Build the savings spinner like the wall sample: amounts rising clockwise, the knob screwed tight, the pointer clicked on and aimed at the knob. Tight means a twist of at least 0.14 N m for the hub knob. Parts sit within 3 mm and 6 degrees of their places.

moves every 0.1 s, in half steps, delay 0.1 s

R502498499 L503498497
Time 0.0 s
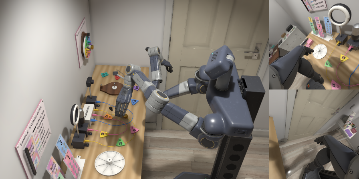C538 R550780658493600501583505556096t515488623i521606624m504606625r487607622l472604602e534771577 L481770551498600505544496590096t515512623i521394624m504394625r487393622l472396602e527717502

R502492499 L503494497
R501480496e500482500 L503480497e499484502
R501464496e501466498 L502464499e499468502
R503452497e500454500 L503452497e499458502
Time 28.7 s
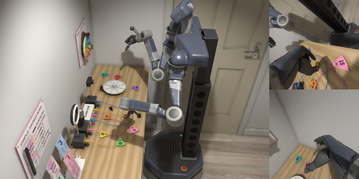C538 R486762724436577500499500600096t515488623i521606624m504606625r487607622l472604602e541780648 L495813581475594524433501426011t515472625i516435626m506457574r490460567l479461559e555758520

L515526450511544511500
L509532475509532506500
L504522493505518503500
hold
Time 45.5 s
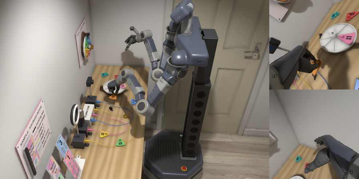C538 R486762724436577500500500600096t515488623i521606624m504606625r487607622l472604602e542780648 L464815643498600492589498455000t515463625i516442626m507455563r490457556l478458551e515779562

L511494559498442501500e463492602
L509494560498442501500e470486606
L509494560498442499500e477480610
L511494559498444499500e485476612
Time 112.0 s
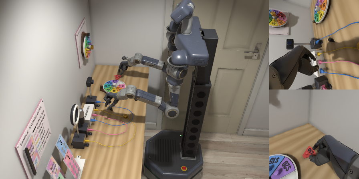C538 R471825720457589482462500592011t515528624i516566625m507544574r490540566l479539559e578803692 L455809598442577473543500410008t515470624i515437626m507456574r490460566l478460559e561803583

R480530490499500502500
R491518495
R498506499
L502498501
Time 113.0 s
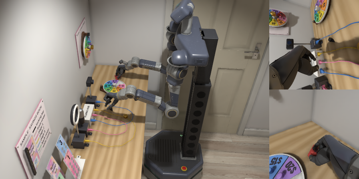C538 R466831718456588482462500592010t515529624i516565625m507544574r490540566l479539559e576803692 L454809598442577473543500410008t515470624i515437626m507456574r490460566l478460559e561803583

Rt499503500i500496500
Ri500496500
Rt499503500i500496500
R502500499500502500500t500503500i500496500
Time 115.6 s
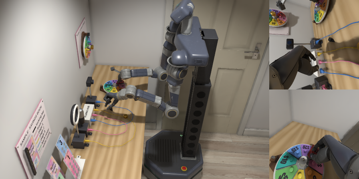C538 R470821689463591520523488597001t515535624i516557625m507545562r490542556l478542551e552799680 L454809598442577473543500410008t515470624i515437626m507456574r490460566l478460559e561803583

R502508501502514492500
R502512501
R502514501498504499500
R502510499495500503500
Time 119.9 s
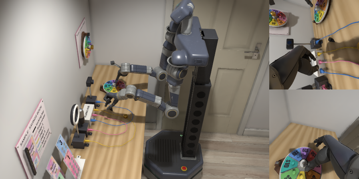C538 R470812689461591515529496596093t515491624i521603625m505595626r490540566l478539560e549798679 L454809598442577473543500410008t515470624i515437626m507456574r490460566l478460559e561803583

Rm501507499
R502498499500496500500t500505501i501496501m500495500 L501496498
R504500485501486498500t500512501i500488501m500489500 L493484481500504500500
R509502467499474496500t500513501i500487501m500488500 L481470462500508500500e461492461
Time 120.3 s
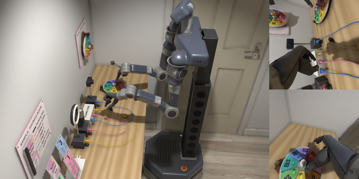C538 R470812689461591515528496596096t515489623i523604625m506604625r490540566l478539560e550798679 L454809597442577473543500410008t515470624i515437626m507456574r490460566l478460559e560803583

R511502449498458493500t500513500i500489500m500488500 L470456440500512500500e444484439
R512502439498448491500t500512500i500490500m500488500 L464448426500516500500
R512502433501444490500t500512500i500490500m500488500 L459440421500518500500
R512502431501442490500t500513500i500490500m500488500 L459440421500518500500
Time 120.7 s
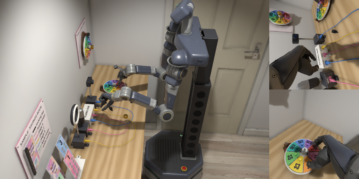C538 R472813676464593501494496600063t515508624i523586626m506585625r490540566l478539560e554800681 L447799584439577479533500406008t515470624i515437626m507456574r490460566l478460559e550800572

R514504433501442490500t500510500i500489500m500495500 L459442419500518500500
R514502433503442490500t500503500i500495500m500495500 L460450423500516500500
R512502433503442490500t500502500i500495500m500496500 L471478445499512502500
R512504433505442491500i500498499m500498499 L485508471499508502500
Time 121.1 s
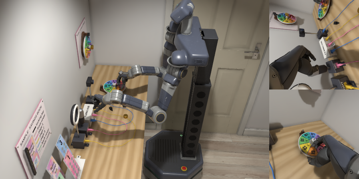C538 R475814660474596489452497588043t515518624i523576626m506576626r490540566l478539560e558801683 L437788567437577487521500402008t515470624i515437626m507456574r490460566l478460559e535790557

R512504431504444493500t500507499i500495499m500496499r500500498l501501498 L496514491500504500500
R512502431506444493500t500501500i500499500m500499500r499500500l501500500
R512502431508442494500t500504499i500498500m500497500r500500499l500500499
R512504431508442494500t500498500i500502500m500501500r500500501l500500501
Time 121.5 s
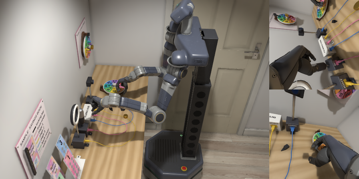C538 R477815645486598485419497559036t515521624i523572625m506573625r490540565l479539559e559801684 L436790564437577489518500402008t515470624i515437626m507456574r490460566l478460559e534788555

R512504431508444494500m500501500
R512502431507444496500
R513502429509442498500
R513504429509442498500
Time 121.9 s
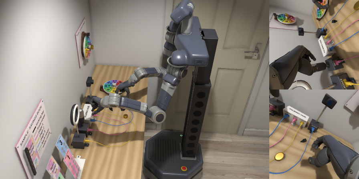C538 R480816629496599488402499519038t515520624i523574625m506573625r490540566l479539559e557801682 L436790564437577489518500402008t515470624i515437626m507456574r490460566l478460559e534788555

R513504429509442498500
R514504431510444501500
R514508431510444503500
R513516435508444502500
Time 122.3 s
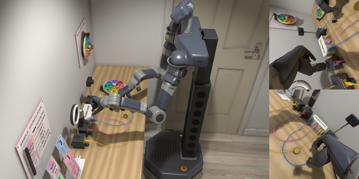C538 R482817613500600495403499476038t515520624i523574625m506573625r490540566l479539559e553799679 L436790564437577489518500402008t515470624i515437626m507456574r490460566l478460559e534788555

R509524457506454502500
R505528481505466503500
R503520495501482502500
R504506501500494500500
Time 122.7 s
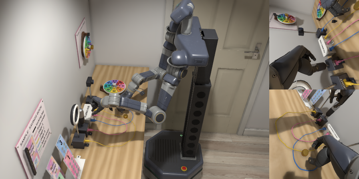C538 R484823605500600501415500447038t515520624i523574625m506573625r490540566l479539559e550798678 L436790564437577489518500402008t515470624i515437626m507456574r490460566l478460559e534788555

hold
R501498502
L502498501
hold
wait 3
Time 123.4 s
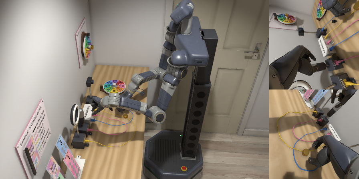C538 R484823605500600501416500446038t515520624i523574625m506573625r490540566l479539559e550798678 L436790564437577489518500402008t515470624i515437626m507456574r490460566l478460559e534788555

hold
L503498505
hold
L501498502
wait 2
R505510495
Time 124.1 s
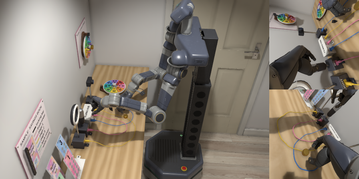C538 R484823605500600501416500446038t515520624i523574625m506573625r490540566l479539559e550798678 L436790565437577489518500402008t515470624i515437626m507456574r490460566l478460559e534788555

R509524488
R511540489498500499500
R509546490
R505538495
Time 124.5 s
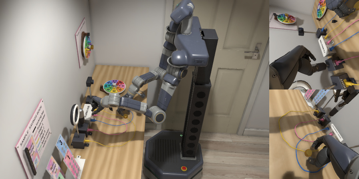C538 R485828603500600500416500446038t515520624i523574625m506573625r490540566l479539559e551798679 L436790565437577489518500402008t515470624i515437626m507456574r490460566l478460559e534788555

R504522499
hold
R501500502
hold
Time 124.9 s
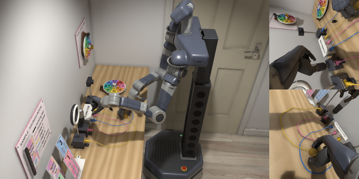C538 R486834602500600500416500446038t515520624i523574625m506573625r490540566l479539559e552799679 L436790565437577489518500402008t515470624i515437626m507456574r490460566l478460559e534788555

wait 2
Rt500504500i500496500m500496500
R502498501
R502498501500498500500t500504500i500496500m500496500
Rt500503500i500496500m500496500
Rt500503500i500496500m500496500
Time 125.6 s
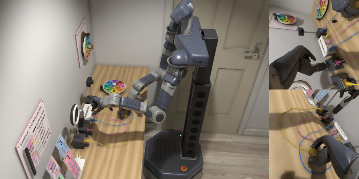C538 R485834602500600500416500446032t515523624i523571625m506570625r490540566l479539559e552799679 L436790565437577489518500402008t515470624i515437626m507456574r490460566l478460559e534788555

Rt500503500i500496500m500496500
Rt500499500i500496500m500501500
R502498501500498500500t500502500i500499500m500499500
R501488502500500500500t500510498i500497499m500496498r500500498l500500499
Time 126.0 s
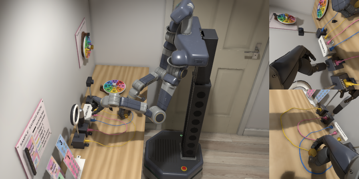C538 R485834602500600500416500446027t515524624i524566625m506567625r490540566l479539559e552799679 L436790565437577489518500402008t515470624i515437626m507456574r490460566l478460559e534788555

R501472504500500500500t501515497i499496499m500493498r500500497l500500497
R498448516499484502500t501511498m500495499l501500497
R493434533500468500500t501511497i499495498m500494498r500500497
R483446564500458500500t501511497i499493498r500500497l501501498
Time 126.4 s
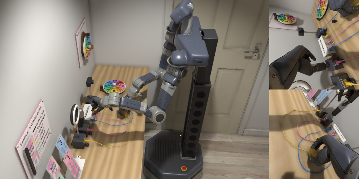C538 R485828603500600500419500441025t515527624i523567625m506567625r490540563l479539557e551799679 L436790565437577489518500402008t515470624i515437626m507456574r490460566l478460559e534788555

R474464588500454500500t501513496m500493497l500500498
R471480600500452500500t501515496i499493498m500492497r500500497l500500498
R471484602500452500500t501517495i499492498l500500498
R471488602500452500500r500501497l500501498
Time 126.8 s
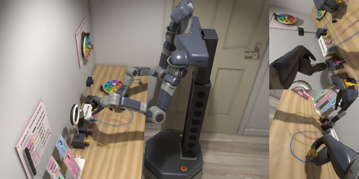C538 R480819620500600500442500418024t516527624i523566625m506566625r490540560l479540555e550799685 L436790565437577489518500402008t515470624i515437626m507456574r490460566l478460559e534788555

R471488602500452500500l500501498
R471488602500452500500l500501498
R470486604502452501500t501516496r499501498
R470486604502452501500
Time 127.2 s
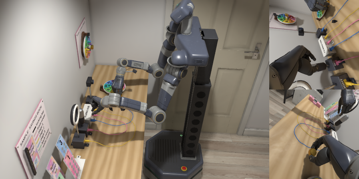C538 R473817642500600499475499403024t516527624i523566625m506566625r491541558l479541552e543797690 L436790565437577489518500402008t515470624i515437626m507456574r490460566l478460559e534788555

R470488604500452500500
R471488602500452500500
R471488600502454501500
R473492592502456501500
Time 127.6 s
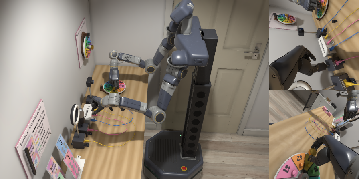C538 R467814665500600499510499401024t516527624i523566625m506566625r490542556l478541551e531790696 L436790565437577489518500402008t515470624i515437626m507456574r490460566l478460559e534788555

R478498581500462500500
R486506552500476500500
R496514524502488501500
R500512506
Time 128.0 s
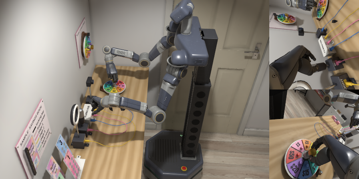C538 R462814681500600499536499407024t516527624i523566625m506566625r490542556l478541551e521782704 L436790565437577489518500402008t515470624i515437626m507456574r490460566l478460559e534788555

hold
hold
hold
hold
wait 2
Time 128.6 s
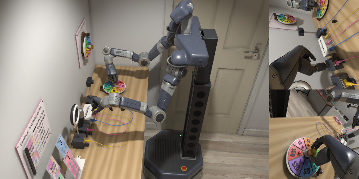C538 R461816682500600500538500408024t516527624i523566625m506566625r490542556l478541551e521782704 L436790565437577489518500402008t515470624i515437626m507456574r490460566l478460559e534788555

R502502499
R503504497
R503506497
R502506499498500501500
R504506501
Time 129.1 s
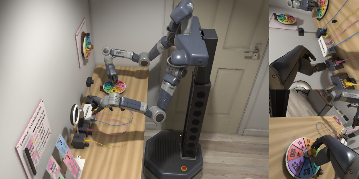C538 R461817681500600500538500408024t516527624i523566625m506566625r490542556l478541551e521782704 L436790565437577489518500402008t515470624i515437626m507456574r490460566l478460559e534788555

R503508503
R502508501
R502506501
hold
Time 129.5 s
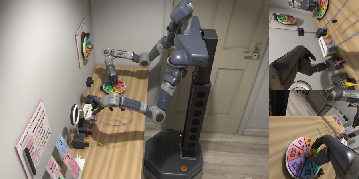C538 R462819681500600499538500408024t516527624i523566625m506566625r490542556l478541551e522783704 L436790565437577489518500402008t515470624i515437626m507456574r490460566l478460559e534788555

hold
hold
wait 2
R502500501500528500500
R502500501500558500500
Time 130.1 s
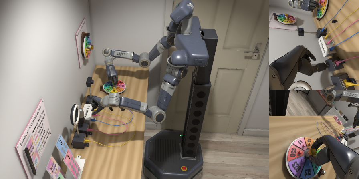C538 R462819681500600500536500407024t516527624i524566625m506566625r490542556l478541551e522783704 L436790565437577489518500402008t515470624i515437626m507456574r490460566l478460559e534788555

R504500501500582500500
R504502501500600500500
R503502503500608500500
R503502503500608500500
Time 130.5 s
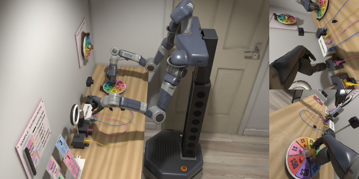C538 R462819681499600500472500404024t515527624i524566625m506566625r490542556l478541551e534792701 L436790565437577489518500402008t515470624i515437626m507456574r490460566l478460559e534788555

R504502501501608498500
R503502503501608498500
R503502503502608501500
R506502502502608501500t503516495m499491497r500501499l500501500
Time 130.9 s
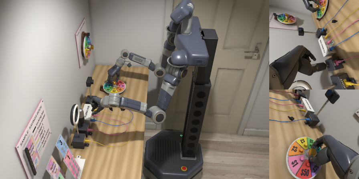C538 R462819681501600500412501453024t515528624i524566625m506567625r490542556l478541551e551800695 L436790565437577489518500402008t515470624i515437626m507456574r490460566l478460559e534788555

R506502502500608500500
R504502501500608500500
R504502501502608499500
R504502501502608499500
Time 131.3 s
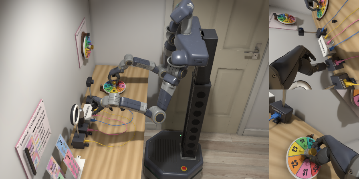C538 R462819681500600499402500521024t516528624i524567625m506567625r490543556l478542551e557801691 L436790565437577489518500402008t515470624i515437626m507456574r490460566l478460559e534788555

R504502501501608498500
R504500501501604498500
R506500502501590498500e439470451
R506500502500572500500
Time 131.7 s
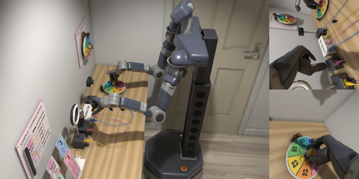C538 R462819681500600500454500589024t517528624i524567625m506567625r490543556l478542551e545797684 L436790565437577489518500402008t515470624i515437626m507456574r490460566l478460559e534788555

R506500500500542500500t500515496i499490498
hold
hold
R504500501
